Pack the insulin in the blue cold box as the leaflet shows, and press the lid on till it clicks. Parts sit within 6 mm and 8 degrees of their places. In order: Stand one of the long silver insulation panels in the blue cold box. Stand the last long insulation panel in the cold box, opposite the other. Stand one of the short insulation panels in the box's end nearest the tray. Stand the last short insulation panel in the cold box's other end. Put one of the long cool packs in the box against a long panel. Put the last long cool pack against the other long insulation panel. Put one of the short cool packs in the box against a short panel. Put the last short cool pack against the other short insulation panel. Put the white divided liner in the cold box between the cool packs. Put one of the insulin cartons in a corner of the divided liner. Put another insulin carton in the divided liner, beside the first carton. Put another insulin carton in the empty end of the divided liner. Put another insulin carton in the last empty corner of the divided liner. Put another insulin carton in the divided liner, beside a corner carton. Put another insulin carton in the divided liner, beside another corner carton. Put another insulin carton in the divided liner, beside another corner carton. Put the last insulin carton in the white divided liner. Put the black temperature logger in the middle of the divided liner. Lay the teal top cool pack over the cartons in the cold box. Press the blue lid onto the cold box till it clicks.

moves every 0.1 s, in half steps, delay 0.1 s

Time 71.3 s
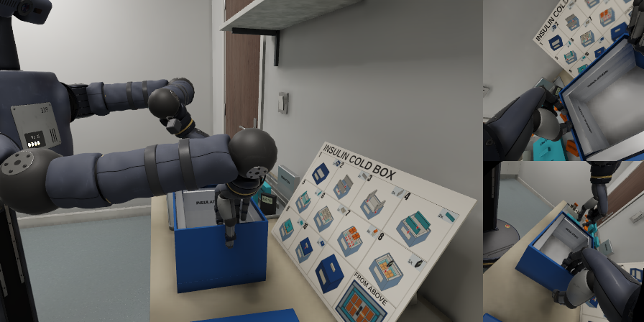C516 R494574380499600505476495597042t515517624i521574625m504575625r487576621l473579609e428537350 L479565439497599514403500476005t515468624i516439626m506456574r490459566l478461559e450513507

L500500500
hold
hold
hold
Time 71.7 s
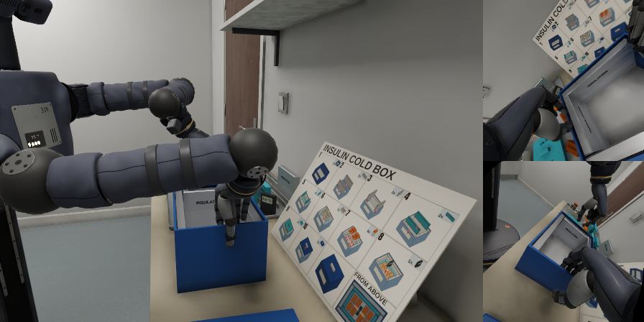C516 R494574380498600505476495597044t515517624i521576625m504576625r487576621l473579609e428537350 L479565439497599514403500477005t515468624i516439626m506456574r490459566l479461559e450513507

hold
R501500503
R501500503
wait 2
R501478498500502500500 L506480507t500506500i500494500
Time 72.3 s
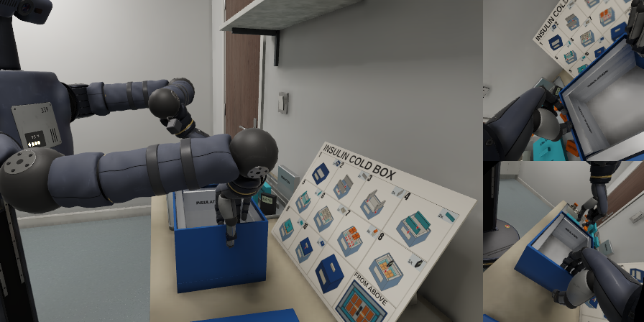C516 R494574380498600505476495597044t515517624i521576625m504576625r487576621l473579609e428537350 L479565439497599514403500476005t515468624i516439626m506456574r490459566l479461559e450513507

R502452494502506501500 L518462515t500508500i500492500
R502426484503514503500 L537458536499498497500i499492500
R503412475502520507500 L556464554498498495500
R508412469503528510500e502446490 L568476567496500494500
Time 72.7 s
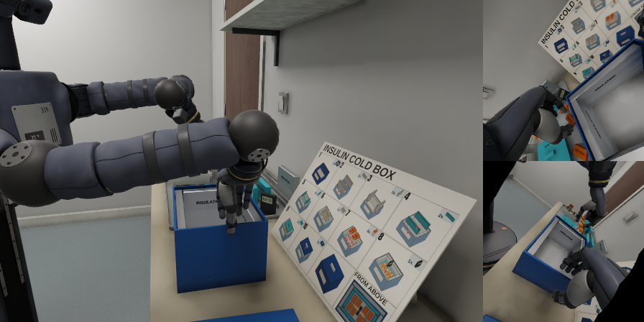C516 R495565379498600506482493598044t515517624i521576625m504576625r487576621l473579609e428533349 L484559443497599513403501476015t515475624i516432626m506456574r490459566l479461559e449511511

R509420467504532512500e500444489 L573488572496500494500
R508430462506532511500 L577496573497500492500
R507436460507532509500 L575502572497500492500
R507442460507534509500 L575504572496500494500e485510539
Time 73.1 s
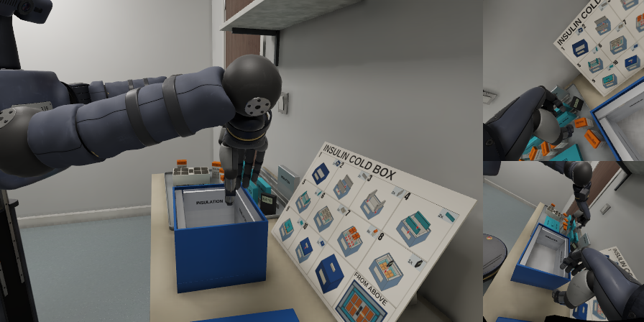C516 R496547371491599511505490599044t515517624i521576625m504576625r487576621l473579609e428522347 L500555458502599511403504476017t515476624i515430626m506456574r490459566l479461559e445511522

R507444460507534509500 L575506572496500494500e484504535
R507446460507532509500 L575510572497498492500
R507448460510532508500 L575512572497498492500
R508452462510532508500 L573516572497500492500
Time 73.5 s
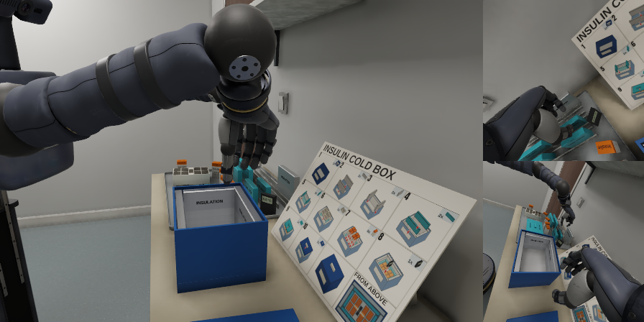C516 R498534363488597519531485594044t515517624i521576625m504576625r487576621l473579609e427514345 L517557474506600508404508475018t515476624i515430626m506456574r490459566l479461559e442513530

R507454460508532507500 L574518570497500492500
R506456462509532506500 L572526569496500494500
R507458460510534506500 L569532566496500494500
R507460460511534504500 L559542553498500495500e506520491
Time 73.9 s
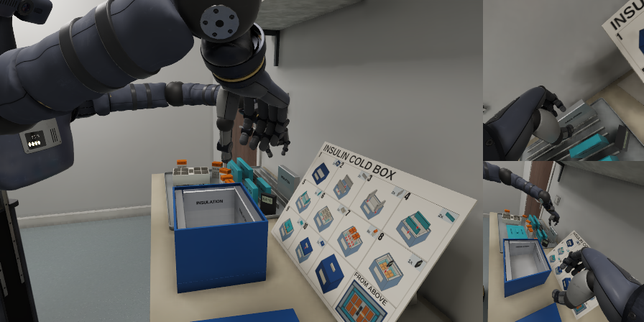C516 R499523355489595529554481582044t515517624i521576625m504576625r487576621l473579609e425507343 L533561490510599505404511475018t515476624i515430626m506456574r490459566l479461559e441517532

R505460461511532504500 L545548539498498495500e506518491
R505466459511532504500 L524540520
R507472460512532503500 L508528507501500498500
R504490463513532501500 L502514501
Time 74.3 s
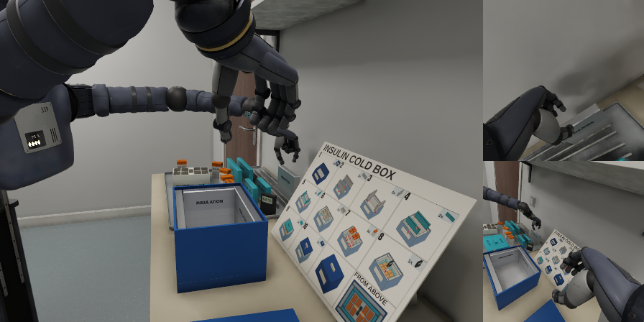C516 R501515346494592540574477564044t515517624i521576625m504576625r487576621l473579609e421505338 L543570499513599504404513474018t515476624i515430626m506456574r490459566l479461559e442522530

R502506467510528502500
R502516477506516500500
R501518492503506499500
R499512502500502500500
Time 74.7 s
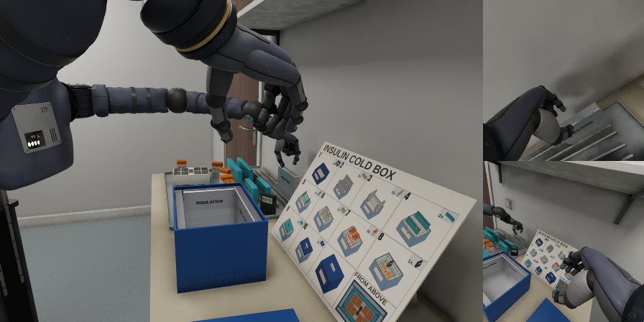C516 R502515339501588547585474547044t515517624i521576625m504576625r487576621l473579609e417512329 L544572499513599504404514474018t515476624i515430626m506456574r490459566l479461559e442523530

hold
hold
hold
hold
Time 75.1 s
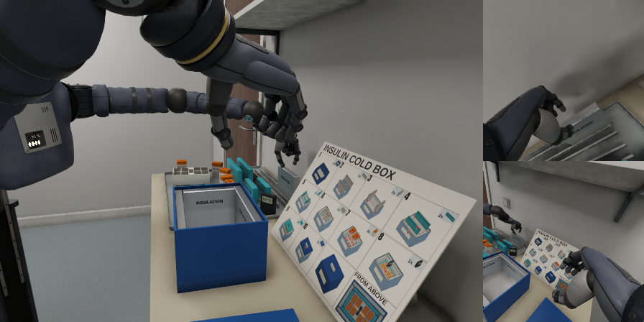C516 R502516340502588547585474546044t515517624i521576625m504576625r487576621l473579609e416514328 L544572500513599504404514474018t515476624i515430626m506456574r490459566l479461559e442523530

hold
L500516500
L500532500498500499500t500497500i500504500
L501536498i501505499
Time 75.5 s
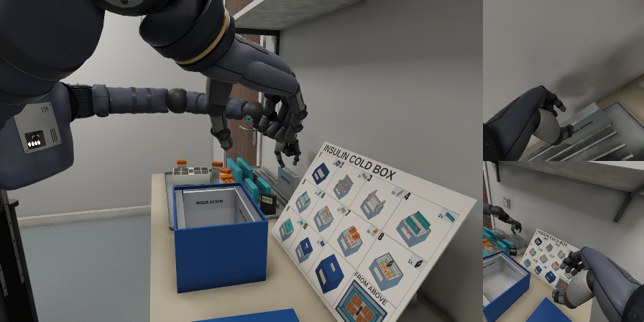C516 R502516339502588547585474546044t515517624i521576625m504576625r487576621l473579609e416514328 L544573499513599504404514474018t515476624i515430626m506456574r490459566l479461559e443523530

L500530500i500503500
L498518499t500497500i500504499
Lt500492498i501508498m500500497r500500498l500500498
Lt500499500i500502500m500501500r500501500l501500500
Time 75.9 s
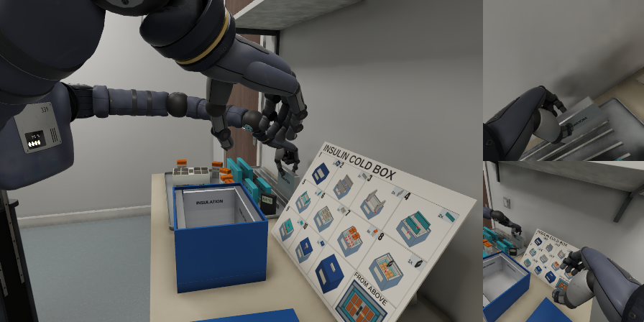C516 R502516339502588547585474546044t515517624i521576625m504576625r487576621l473579609e416514328 L544580499513599503404514474012t515473624i515434625m506456574r490459566l479461559e443526530

Lt500499501i500498501m500500501l500500501
Lt500498500i500501500m500500501l500500501
Lt501491498i501509498m500500497r500499498l500500498
L500500500t501486496i502515496r500500497
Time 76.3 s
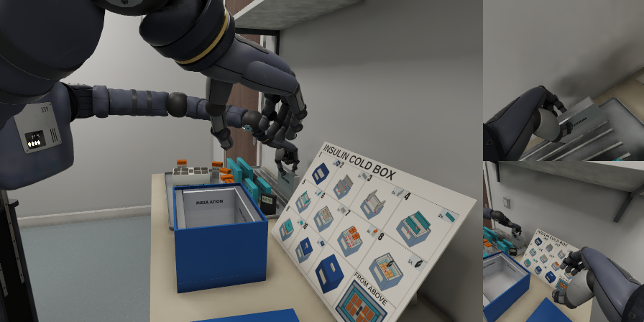C516 R502516339502588547585474546044t515517624i521576625m504576625r487576621l473579609e416514328 L544580499514599503404514474009t515470624i516436625m506457574r490460566l479461560e442526530

L500496500m500500497
L496476494500502500500t501487496m500500497r500500497l501499497
L492454486500504500500t501486496m500500497r500500497
L483436467500510500500m500500497
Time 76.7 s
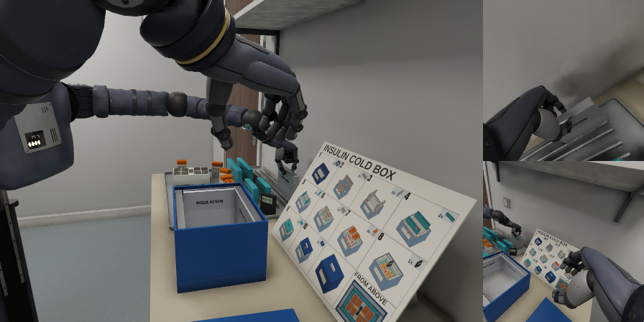C516 R503516339502588547585474546044t515517624i521576625m504576625r487576621l473579609e416514328 L543578499513599503404514474006t515469624i516439625m506457570r490460563l479461557e442526530

Re498500499 L469428447500516500500m500500497r500500497l500500498e496464509
L462428433500520500500e497464507
L458436426501524503500t501487496m500500497r500499497l500500498e497472503
L457444419501526503500e499474497
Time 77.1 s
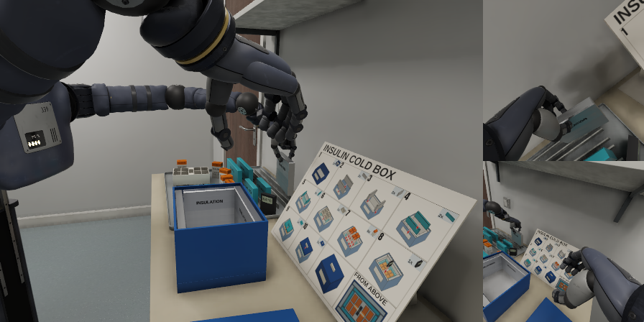C516 R502516339502588547585474546044t515517624i521576625m504576625r487576621l473579609e416514328 L538563488514599502402514485006t515468624i516438625m506456566r490460559l479460554e441519532

L454450415499526502500m500499497r500499498l500499498e504474491
L454452413499526502500
L453456413499526502500
L451458412499528502500m500499499r500499499l500499499
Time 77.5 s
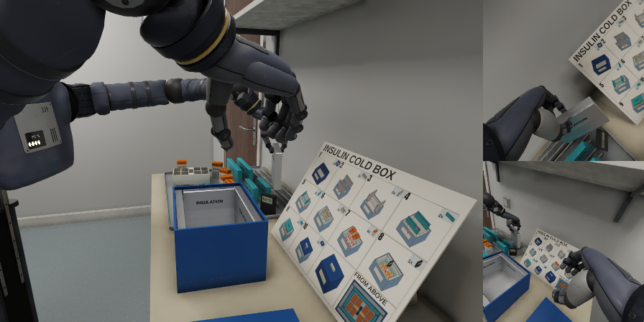C516 R502516339502588547585474546044t515517624i521576625m504576625r487576621l473579609e416514328 L528552470513599500401513505006t515468624i516438625m507456563r490459557l478459552e442513530

L451460412499528502500
L453464413499528502500e508478473
L451466410499528502500r499498499e511478466
L451464410500528500500e510478463
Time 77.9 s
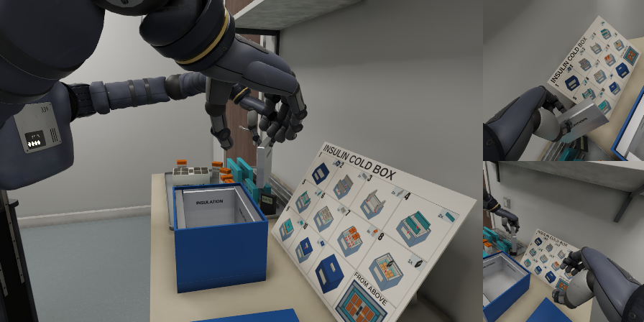C516 R502516339502588547585474546044t515517624i521576625m504576625r487576621l473579609e416514328 L517543450512599497404512525007t515468624i516438625m507455562r490458556l478458551e444509525

L451466410500528500500
L451468410499528502500
L450472409501528503500
L450478409502528501500
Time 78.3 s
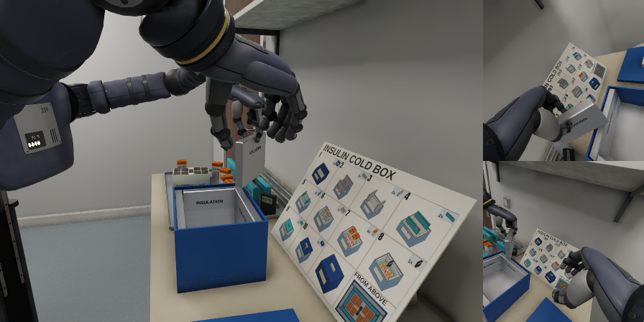C516 R502516339502588547585474546044t515517624i521576625m504576625r487576621l473579609e416514328 L506536429510599495412512546007t515468624i516438625m507455562r489457556l478458551e447506516

L450482408500528500500e509488445
L451490410499528502500e507490443
L454502415499526502500e506498446
L462520432500522500500
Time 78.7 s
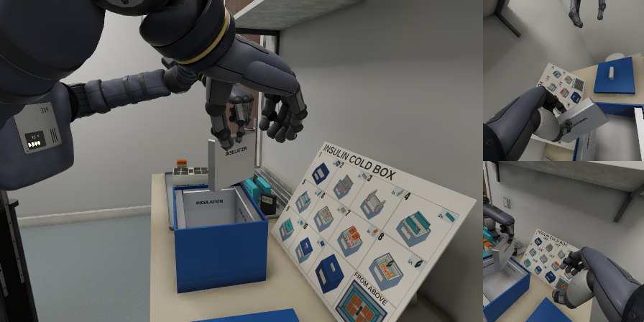C516 R502516339502588547585474546044t515517624i521576625m504576625r487576621l473579609e416514328 L495532409508599494424510564007t515468624i516438625m507455562r489457556l478458551e449503503

L473534453500516500500
L486534475
L495526491
L498514499498502499500
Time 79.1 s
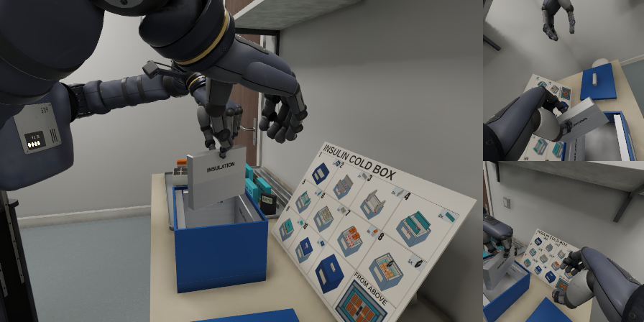C516 R502516339502588547585474546044t515517624i521576625m504576625r487576621l473579609e416514328 L489538397507600493432510573007t515468624i516438625m507455562r489457556l478458551e450506496

hold
L500500500500500500500
hold
hold
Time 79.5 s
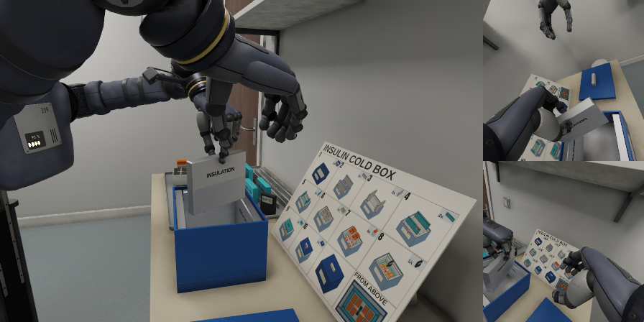C516 R502516339502588547585474546044t515517624i521576625m504576625r487576621l473579609e416514328 L489540397507599493432510573007t515468624i516438625m507455562r489457556l478458551e450507496

L499498502
hold
hold
L499524502496496499500
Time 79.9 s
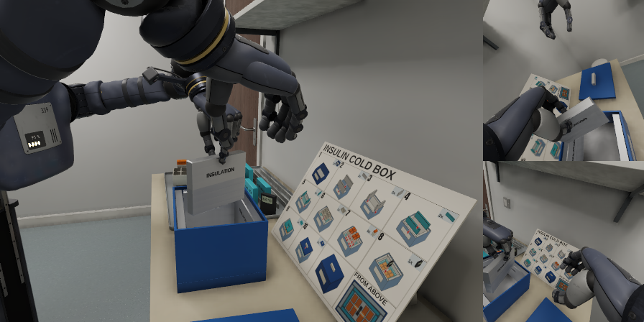C516 R502516339502588547585474546044t515517624i521576625m504576625r487576621l473579609e416514328 L489540397507599493432510573007t515468624i516438625m507455562r489457556l478458551e450507496

L499550502495494496500
L499572504497498497500
L499578502496504499500e504540512
L499572497493514497500e502542518
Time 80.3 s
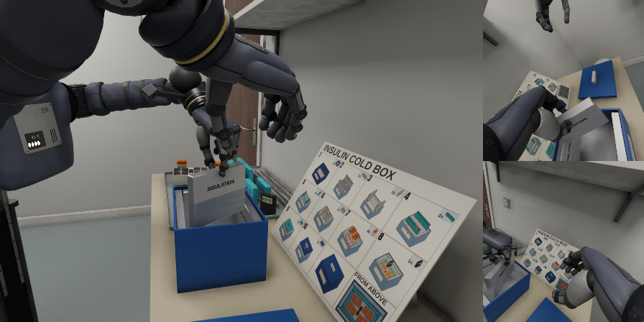C516 R502516339502588547585474546044t515517624i521576625m504576625r487576621l473579609e416514328 L489550398509599491431513571007t515468624i516438625m507455562r489457556l478458551e451513498

L500558494490526494500
L501546492488532493500
L504534491488534493500
L504530491488536493500
